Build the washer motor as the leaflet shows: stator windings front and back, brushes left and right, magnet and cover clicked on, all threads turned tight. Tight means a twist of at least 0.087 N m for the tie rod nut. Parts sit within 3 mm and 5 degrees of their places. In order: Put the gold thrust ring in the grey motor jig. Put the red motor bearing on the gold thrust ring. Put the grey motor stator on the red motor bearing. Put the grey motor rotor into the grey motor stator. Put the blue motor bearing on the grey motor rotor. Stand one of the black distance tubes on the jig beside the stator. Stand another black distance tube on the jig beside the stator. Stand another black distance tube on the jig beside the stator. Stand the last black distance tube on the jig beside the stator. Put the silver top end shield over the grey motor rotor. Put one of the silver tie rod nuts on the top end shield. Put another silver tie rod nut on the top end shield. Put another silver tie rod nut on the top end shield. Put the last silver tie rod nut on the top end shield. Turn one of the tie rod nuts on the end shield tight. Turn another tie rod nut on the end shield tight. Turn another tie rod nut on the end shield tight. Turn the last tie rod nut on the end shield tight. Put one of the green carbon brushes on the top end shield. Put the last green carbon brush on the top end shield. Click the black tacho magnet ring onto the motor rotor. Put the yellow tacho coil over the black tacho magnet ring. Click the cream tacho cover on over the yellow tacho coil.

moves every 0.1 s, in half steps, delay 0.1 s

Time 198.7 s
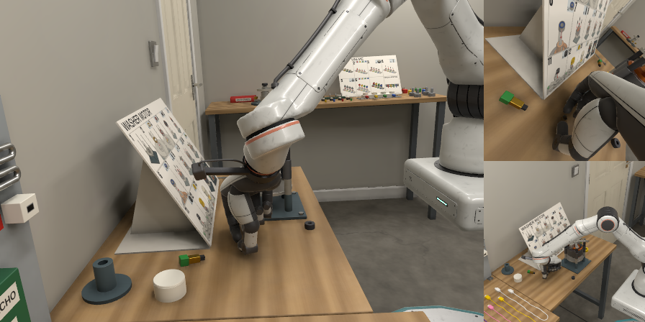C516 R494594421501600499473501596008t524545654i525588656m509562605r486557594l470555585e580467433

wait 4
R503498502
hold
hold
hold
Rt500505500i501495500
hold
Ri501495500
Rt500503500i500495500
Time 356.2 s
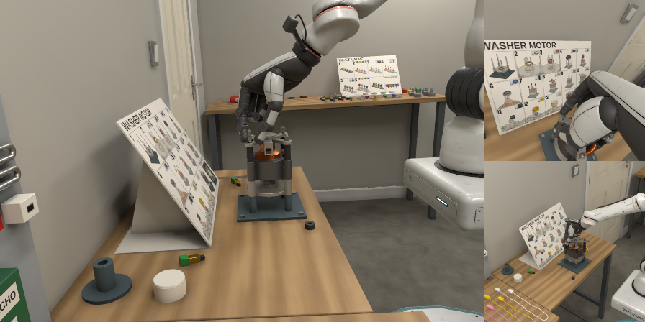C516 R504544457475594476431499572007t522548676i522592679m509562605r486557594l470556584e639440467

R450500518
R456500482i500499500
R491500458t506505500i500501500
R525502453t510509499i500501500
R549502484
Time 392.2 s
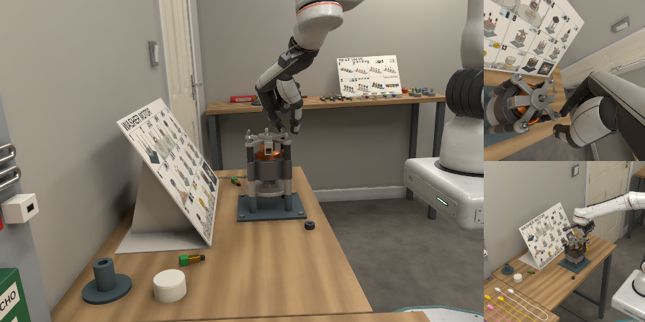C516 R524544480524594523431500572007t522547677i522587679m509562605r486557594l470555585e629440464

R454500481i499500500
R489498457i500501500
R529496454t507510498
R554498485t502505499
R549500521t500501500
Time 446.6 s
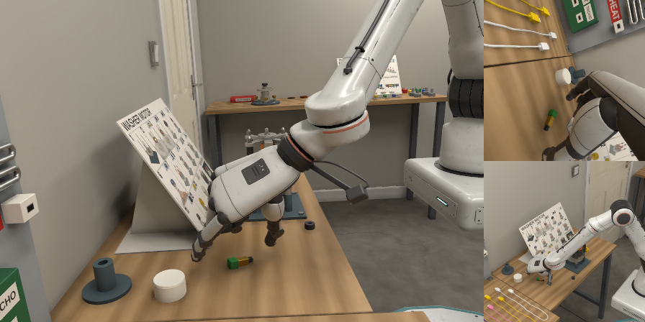C516 R491584404482588545407499464087t523494677i521644677m509562605r486557594l470556584e595455436

Rt498497499
hold
hold
hold
hold
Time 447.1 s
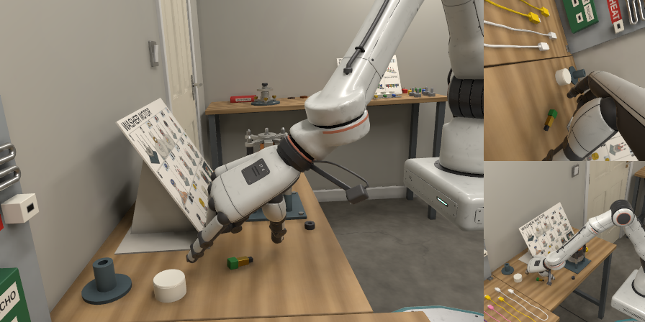C516 R491584404482588545407499464099t521484675i521649676m509562605r486557594l470556584e595455436

R499496502498506499500t500510502i500489502
R499496502496512499500t500516502i500483502
R498496499494518498500t500517501i500483501
R497494500494524498500t500512500i500487500
R497494500493526500500t500511500i500488500
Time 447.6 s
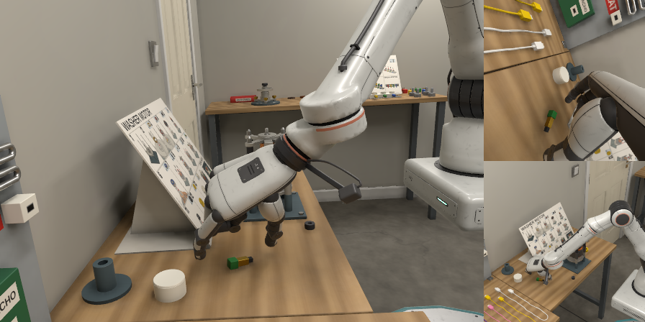C516 R491583404488589543403499474073t521502677i521630678m509562605r486557594l470556584e594456435

R497494500491526498500t500513500i500487500
R497494500491524498500t500513500i500487500
R497494500493524500500t500511500i500488500
R499494502492526501500t500510500i500488500
R499494502492526501500t500509500i500488500
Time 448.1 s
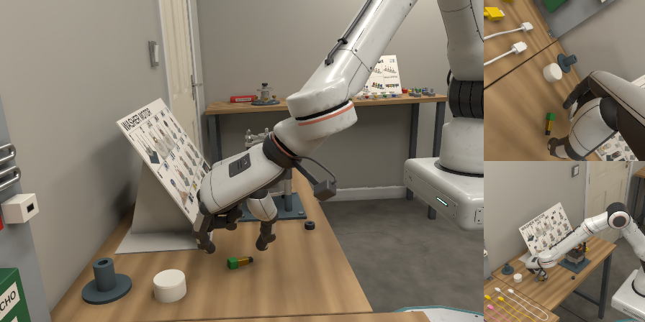C516 R491583403499593538400499499045t521520677i521610678m509562605r486557594l470556584e592458433

R499494502493524500500t500509500i500488500
R497494500493524500500t500510500i500488500
R498494503492526501500t500510500i500488500
R498494503493526502500t500511500i500493500
R499496502493526502500t500511500i500495500
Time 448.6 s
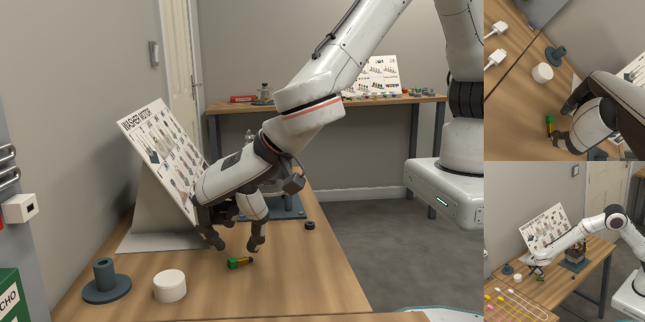C516 R490582403507595530403499524020t521535677i522591678m509562605r486557594l470556584e589460432

R500496500493524502500t500500499
R499494502492526504500t500507498i501488497m500500499r500501498l500500499
R500494503492526504500t500501500i500498500m500500501r500501500l500500501
R500494503493524502500t500502501m500500501r500500501l500500501
R500496503493524502500t500501501
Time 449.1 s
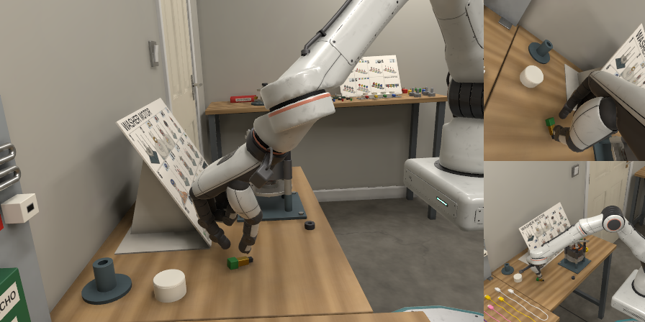C516 R490581402510597520412499547008t522543676i522584677m509562605r486557593l469556584e587462430

R499496502492526504500t500503499i500497499l501500500
R500494503494526505500t501513496i502488496m500500496r500500496l501500497
R500494503494524505500t500502500i500501500m500500499r500500499l501500500
R502496501494524505500m500500501r500500501
R499496502494526505500r500500502
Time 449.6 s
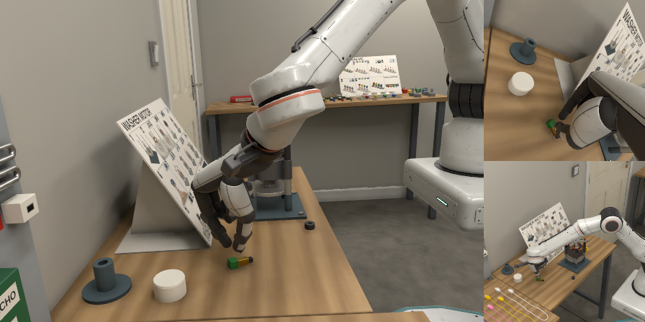C516 R489580402510599511425500567001t522549675i523581677m509562604r486557592l470556584e585464429

R500494503494526505500i499503501
R500494503495524506500
R502496501495524506500
R502496501495526506500
R502496501495526506500
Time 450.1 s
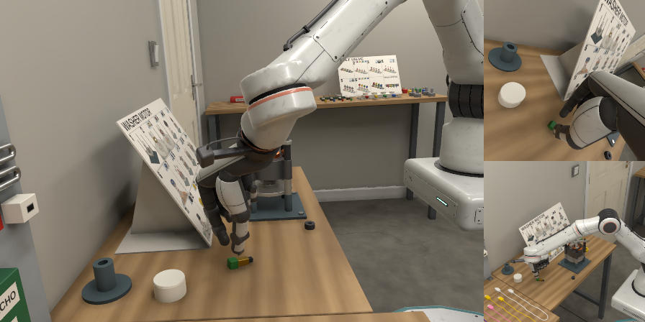C516 R489580401505600504444500583006t522547676i522586678m509562606r486557594l470556585e584466428

R502496501495524506500
R502496501496522505500
R502496501499518504500
R502498501499514504500
hold
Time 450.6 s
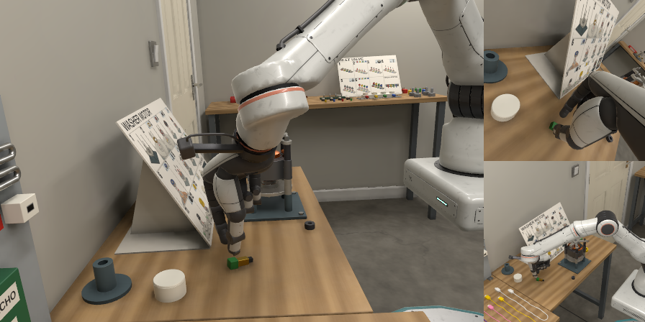C516 R489579401500600500462500593006t522547676i522586678m509562606r486557594l470556585e582469427

hold
hold
R502506501498492499500
R502518501498486499500
R503528502500488500500
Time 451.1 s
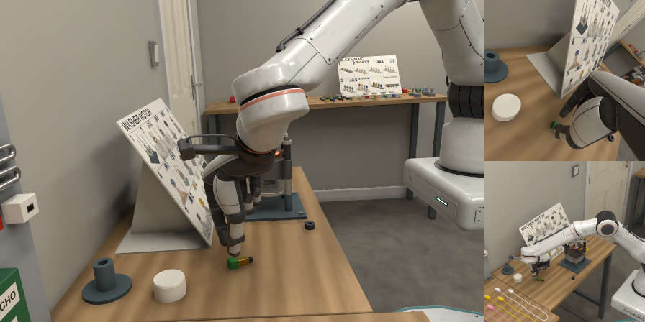C516 R488581401500600500460501592006t522547676i522586678m509562606r486557594l470556585e582469427

R503532502500492500500
R503528502
R502518501499498502500
R502508501
hold
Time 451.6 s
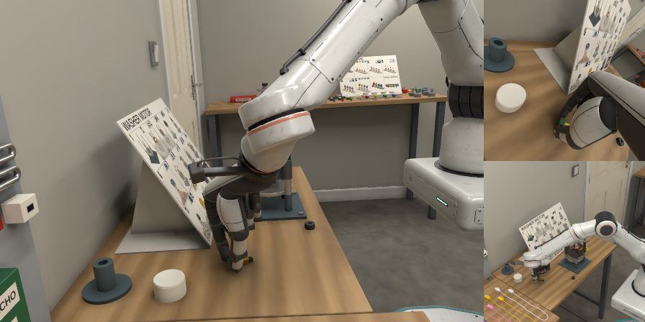C516 R489588401500600499455501589006t522547676i522586678m509562606r486557594l470556585e581470426

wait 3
Rt500505500i501494500
hold
Ri501494500
Rt500502499i500496498m500500499
Rt501507498i501492497m500500496r500501497l500500497
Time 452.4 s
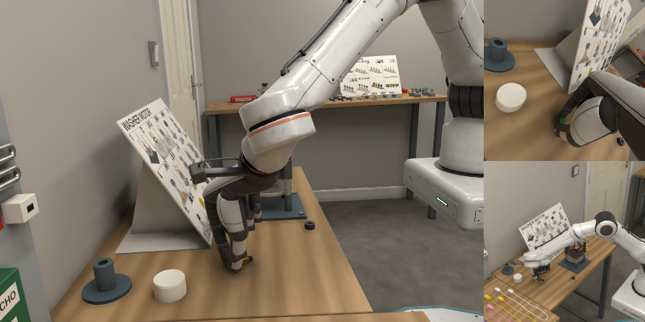C516 R489588401500600499455501589002t521549677i523583679m509562606r486557594l470556585e581470426

Rt501512496i502488496m500499495r500500496l501500496
Rt501513496m500500495r500500496
Rt501513496m500500495r500500496l501501496
Ri502488496m500500496r500500496
Rm500500496r500500496l500501497
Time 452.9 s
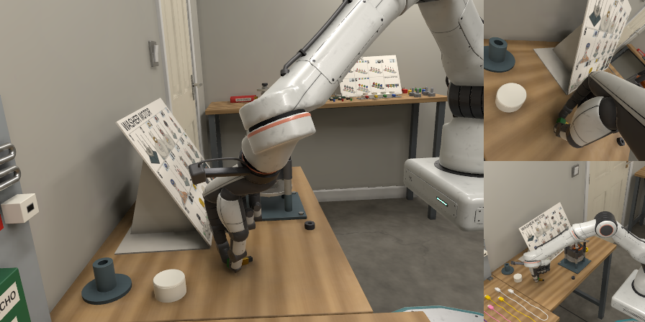C516 R489588401500600499455501589001t521550676i523582678m509562599r486557589l470556580e581470426

Rm500500496r500501496l500501497
R502490501
R502478501m500500496r499501496l500501497
R504468505500496500500
R508462513500492500500t502512497m500501496r499501497l500501497
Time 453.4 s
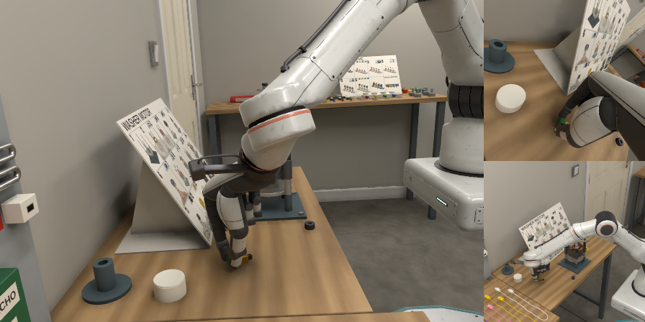C516 R489586401500600499455501589001t521550676i523582678m509562594r486558583l470558575e582469426

R514456525501484498500
R520454537502474497500m500501498r500502498l500501498
R525456543501466498500
R527458545501466498500
R527458547502464497500
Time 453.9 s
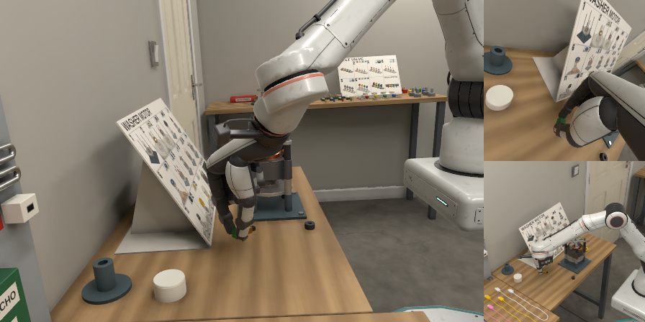C516 R492575408502600500438501579001t522550676i523582678m509564590r486560580l469559572e591458435

R527460547502464497500
R527458547501466498500
R527456547503466500500
R527458547504466498500
R527458547504464498500
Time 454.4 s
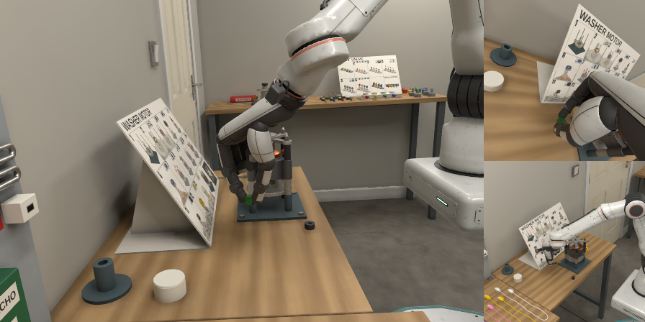C516 R499564421503600503416501554001t522550676i523582678m509564590r486560580l469559572e606446449

R527458547503464500500
R527458547503466500500
R527460547503466500500
R525462546503466500500
R524466545503470500500
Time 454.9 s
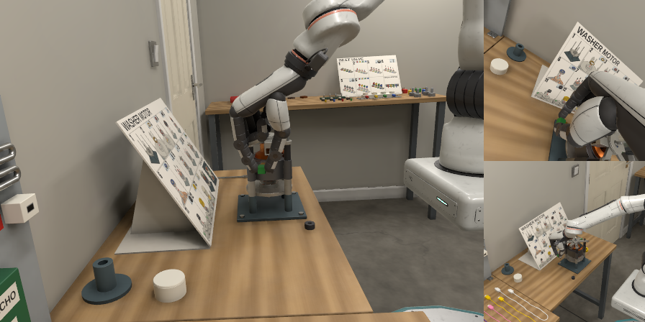C516 R506553433501600507402500522001t522550676i523582678m509564590r486560580l469559572e624440461

R520478537501476498500
R513494530501484498500
R506512522501492498500
R504516515
R502510507
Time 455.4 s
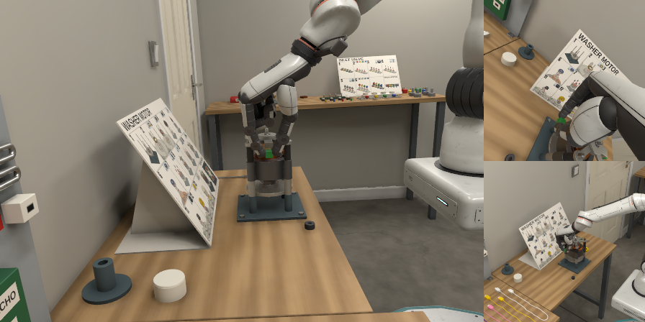C516 R510549443500600509400500502001t522550676i523582678m509564590r486560580l469559572e634440466

R500500503
hold
hold
R502498501500506500500
R502498501500512500500
R499498502500516500500
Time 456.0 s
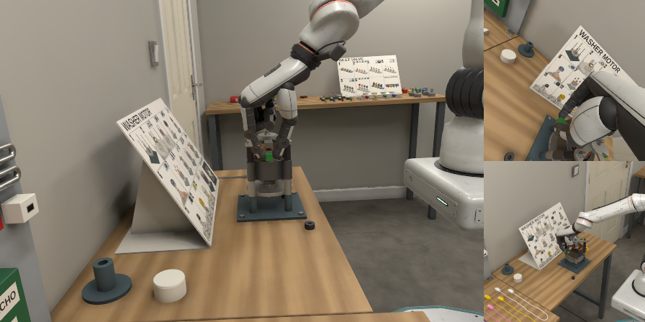C516 R510551443501600509400500504001t522550676i523582678m509564590r486560580l469559572e633440465

R500500503500516500500
R501500508500510500500
R502500511
R502498514
R502498514t503512496r500502499
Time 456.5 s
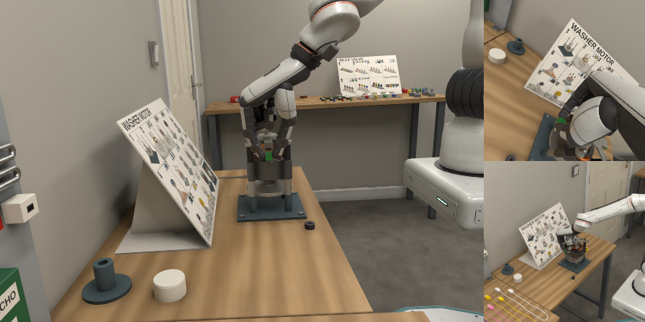C516 R510551445502600508401500515001t522550676i523582678m509564590r486560580l469559572e632440465

hold
hold
hold
R502498504
R501498508500498500500
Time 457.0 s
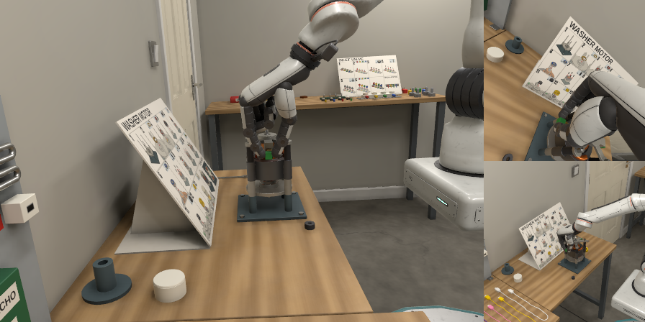C516 R510550446502600508401500514001t522550676i523582678m509564590r486561579l469559572e633440465

R500500510
R502500511
R502498511
R503498510
R502498507
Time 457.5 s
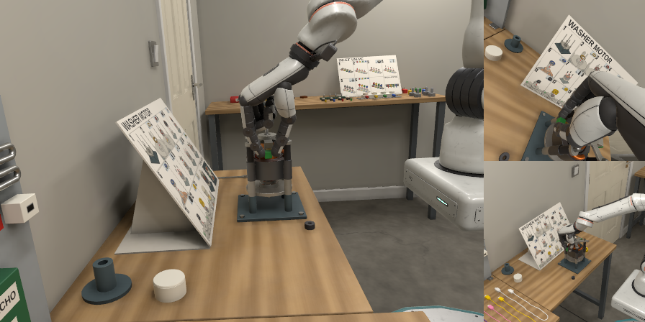C516 R510550449502600508401500514001t522550676i523582678m509564590r486561579l469559572e633440465

hold
hold
hold
R501500506
R502500511
R502498514
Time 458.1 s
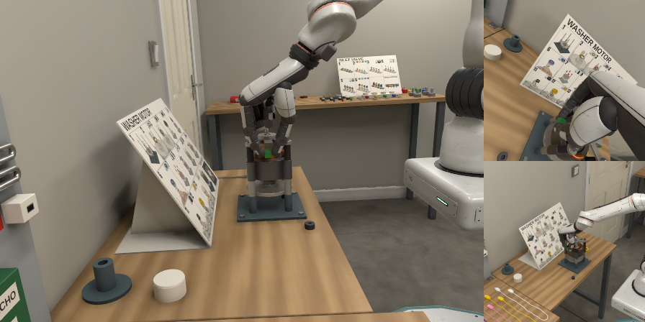C516 R510551450502600509401500513002t523550676i523582678m509564590r486561579l469559572e634440466

R502498514
R501498516
R500500513
R501500508
hold
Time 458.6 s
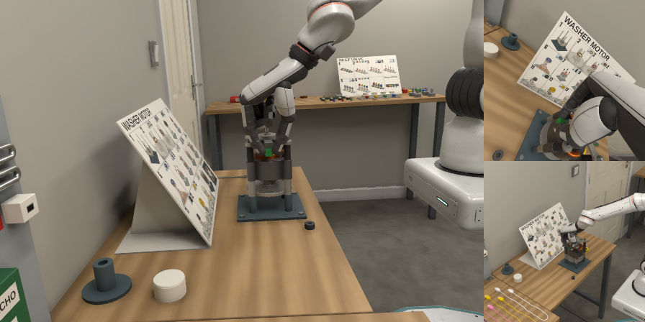C516 R510551453502600508401500513002t522549676i523581678m509564590r486561579l469559572e634440466

hold
Rt502510498i501492498
Rt500503499i500497499
Rt500499500i500501500
R500500503t500499500
Rt500499500i500502500
Rt500499500i500502500
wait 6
R500496503
R502486501
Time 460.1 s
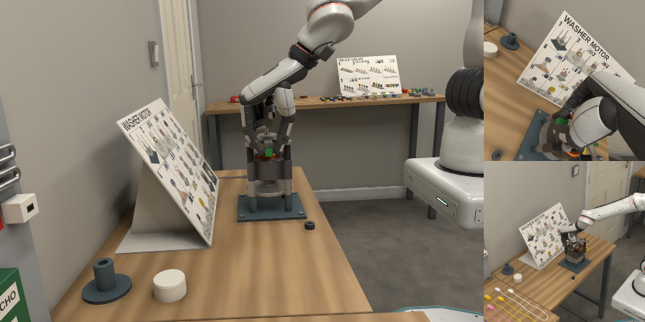C516 R510551453502600509401500514007t522546677i523584678m509564589r486561579l469559572e634440466

R502474501
R500460500i499501500m500500501r500500501l500500501
R500450500t500501500i499502500m500500503r500499502l500499502
R502454501i499502500m500498510r500497509l501497507
R502466501i499502500m500499506r500498506l502496507
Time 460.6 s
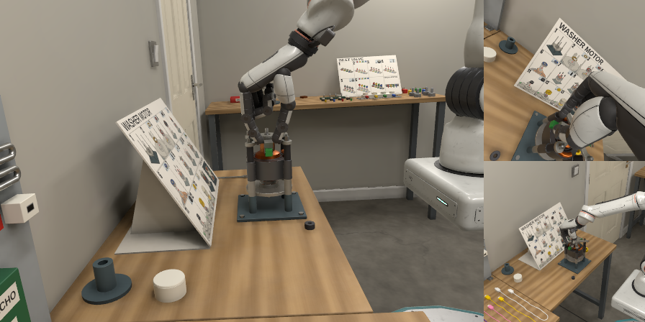C516 R510542453501600508401500514007t522546677i523585678m509564591r486561580l468559573e638440466

R502482501t499500500m500497507r500498509l501498507
Rm499498505r500498507l501499505
Rm499499505r500498505l500501504
Rr500500503l501500503
Rm500501502
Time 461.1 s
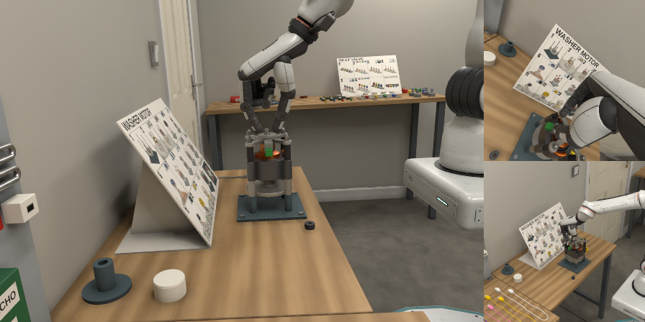C516 R510538453502600508401500513006t521546677i522587678m509560602r486557592l470555583e640440467

Rt500493502i499509502m500501502
Rt499475504i498529504m500501502
Rt500459502i498546501m500501502
Rt501449497i500547496
Rt501462495i502531494
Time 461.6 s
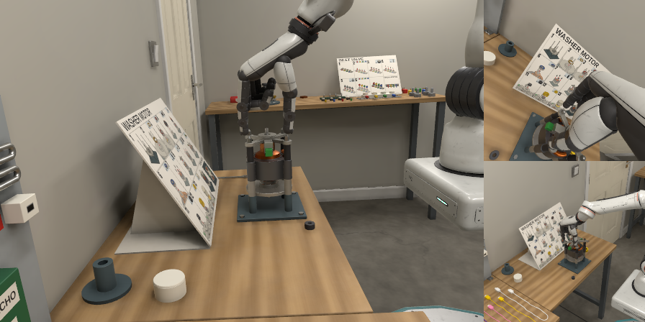C516 R510538453502600508401500513059t521514680i520626681m509561605r486557594l470555584e640440467

Ri501514496
hold
hold
Ri500504499
hold
hold
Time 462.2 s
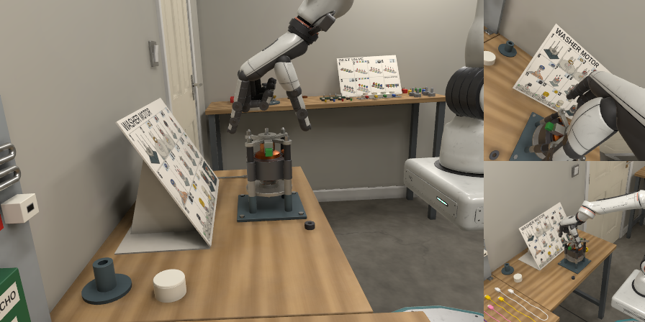C516 R510538453502600508401500513098t522484675i521645677m509562605r486557594l470555584e640440467

R504506491502502501500t499507502i500498501
R509514482502506501500t500513502i500492502
R513522475503508500500t500515501i500489502
R516524475503508500500i500490500
R519526474504508501500t500508499i500495498
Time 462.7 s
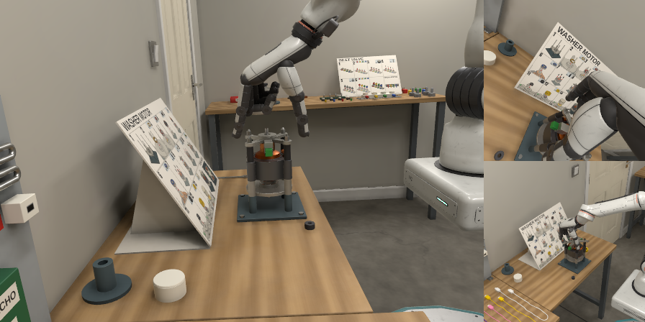C516 R512541450502600510401500517080t522497677i521636680m509562605r486557594l470555584e639440467

R518526476503508502500t500510500
R518528476503508500500t500512500i500495499
R518528476501508498500t500512500i500490500
R518528479503510500500t500510500i500487500
R519530481503510500500t500508497i500488500
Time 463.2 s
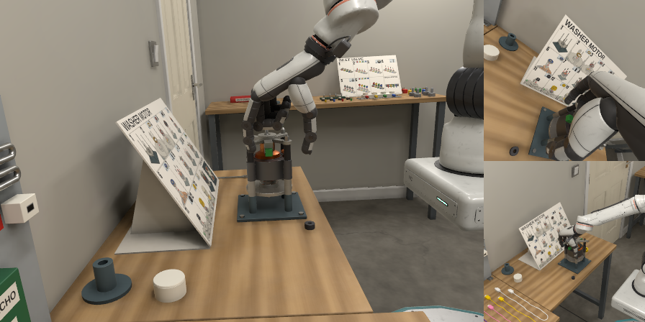C516 R517548443502599513403499525059t522513677i521626678m509562605r486557594l470555584e636440466

R519532481503508500500t500509491i500488492
R519530481503508500500t500509485i500488486
R519530481501508498500i502488480
R519534484501510498500t501503491i502490487
R517534487501510498500t502507492i502490494
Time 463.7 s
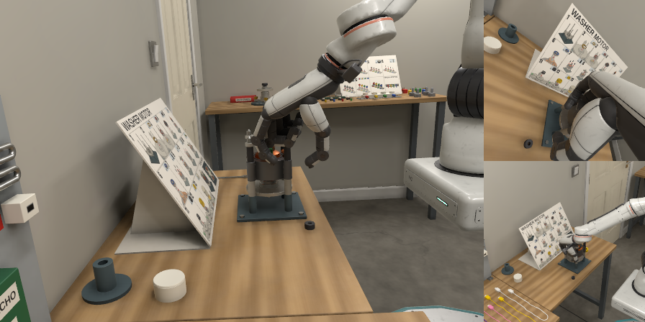C516 R522557437503599515406498534033t522528663i522603663m509562605r486557594l470555584e631440464

R516534489501508498500t502511494i500498499
R515536494500508500500t500506497i500499499
R514538498500508500500t499501500i501495498m500500499r499500499l500500499
R512538501500508497500t499495500i500497500m500500501r499500500l500500501
R509538504500508497500t501501499m500500501
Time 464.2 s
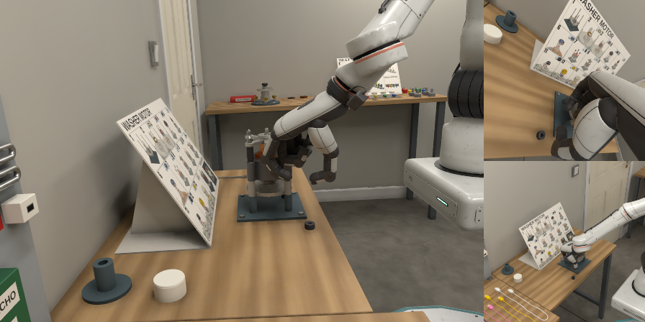C516 R526567435505599516409498542020t523537655i524595656m509562605r486557594l470555584e625441459

R508538506500508500500t501505498i500498500m500501500l501500500
R511538506500508500500t502512496i502491496m500500496r500500496l500501497
R511538506498508499500t500502500i500499500m499500500r501500500l500500499
R508536506498508499500t500499501i499503501m500500501r500500501l500500501
R507536508r500500502
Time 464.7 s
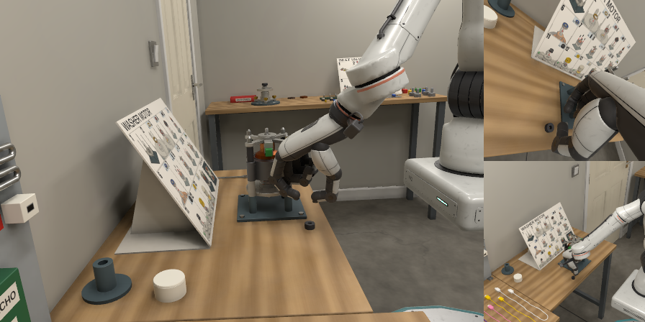C516 R529578436508598515413500549010t525543653i525588654m509562603r486557592l470556583e618442455

R506530505500504500500m500500501
R505516504
hold
R500500503
hold
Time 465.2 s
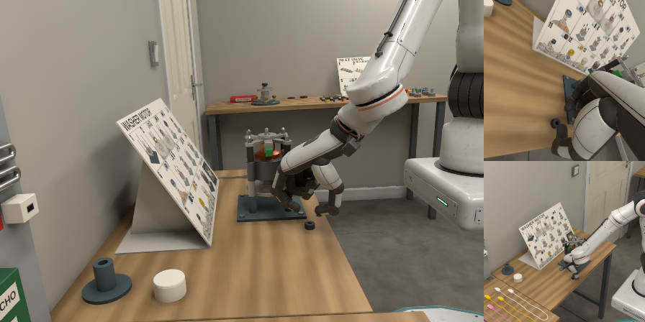C516 R530585437509598515414500552016t524540654i524593656m509562605r486557594l470556585e614443452

hold
R502498501
R503506502
R505520504
R505530504498502499500
R505530504
R504524505
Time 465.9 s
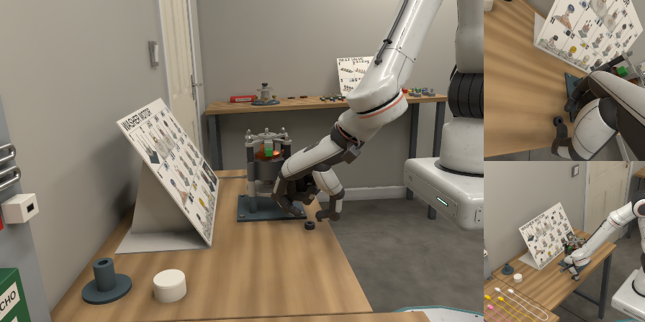C516 R530589437510598515415501552016t524540654i524593656m509562605r486557594l470556585e611444450

R504518505
R502510504
hold
hold
Rt500504500i500498500
Rt500506500i500495500
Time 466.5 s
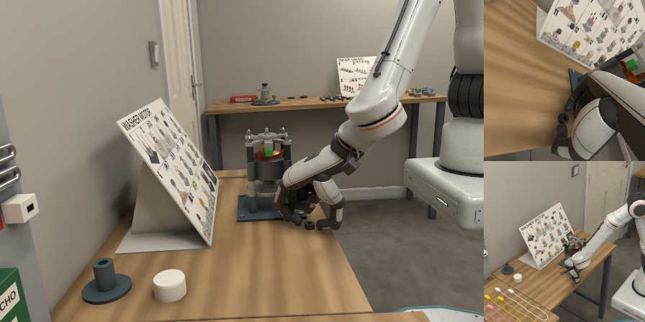C516 R531593438510598514415501552016t524540654i524593656m509562605r486557594l470556585e608446449

hold
Ri500495500
Ri500495500
Rt500501500i500495500
Rt500502500i501495500
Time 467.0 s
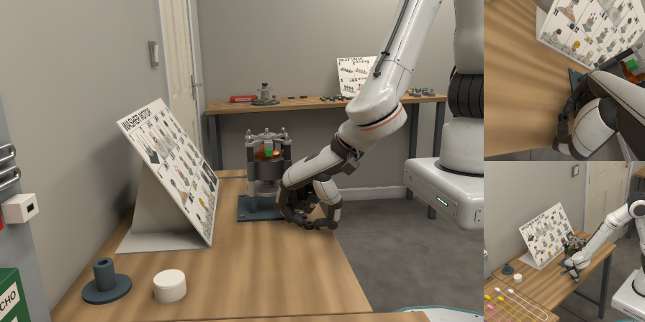C516 R531593438510598514415501553007t524546654i525588657m509561605r486557594l470556585e608446449

Rt500499500i500499499
R502500501t501502499i501497498m500500498r500500498l501500498
Rt501504498i501496497m500499495r500500496l501500496
Rt501505498i501495498r500500496
Rt500506498i500495498m500500495r500500496l501501496
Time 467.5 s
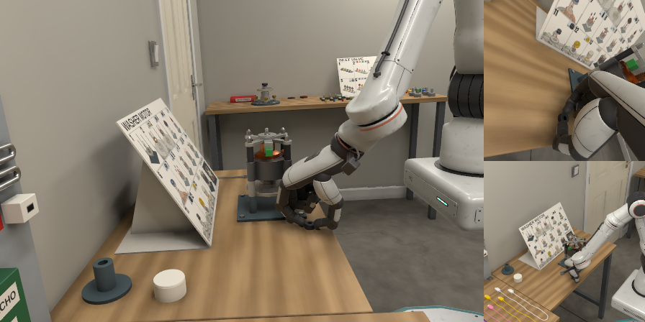C516 R531593438510599514415501553006t525546654i526585656m509561603r486557592l470556583e608446449

Rm500500495r500500496l501501496
Rr500501496
Ri501495498m500500496r500501496l500501497
R502496501m500500496r500501496l500501497
R502486501m500500496r500501496l500501497
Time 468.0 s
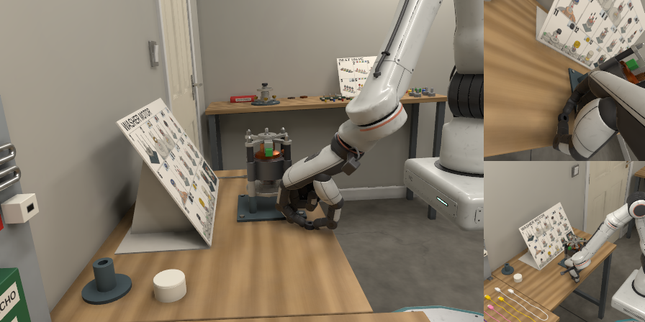C516 R531593438510599514415501553005t524547654i525584656m509561596r486558585l470557577e608446449

R499470502m500501497r499501496l500501497
R499448502
R500430503502500501500m500502498r499502498l500501498
R499412504
R498398506502500501500t501506498m500502498r500502499
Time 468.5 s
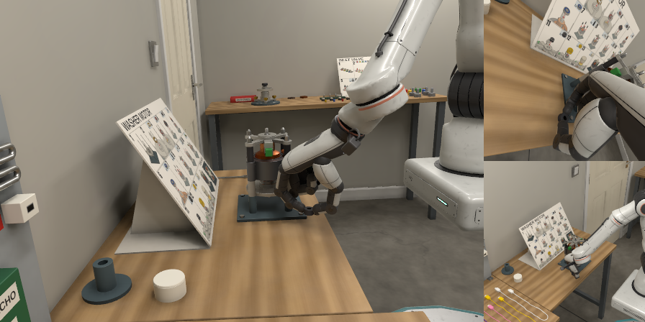C516 R531583438509599515415500553005t524547654i525584656m509562591r486559580l469559573e616443453

R492390511502500501500
R486394519503500500500
R472402534
R459412549
R451428566
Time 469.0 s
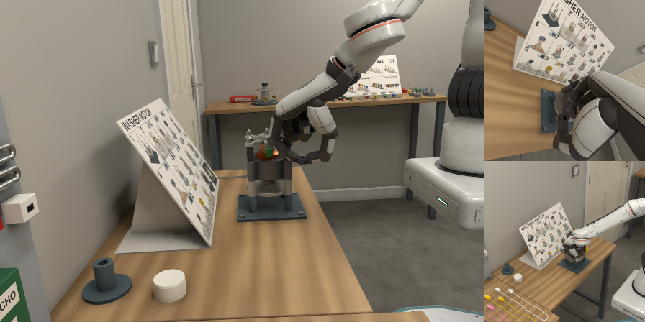C516 R527555442507598516415498552006t525547654i525584656m509564589r486560579l469559572e631440464

R449442579500500497500
R455458588498500499500
R462472591500500500500
R474490575500500500500
R484504553
